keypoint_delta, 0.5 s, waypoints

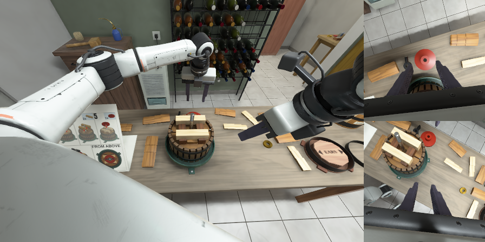R 197 311 214, -14 94 32, 92 0 39, 35. L 68 413 495, 2 98 19, 99 0 -10, 65. Base. Camera 575, 0 76 64, 100 0 0

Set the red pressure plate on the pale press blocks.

R529486450554486567561483505 L500500500501500500501500500
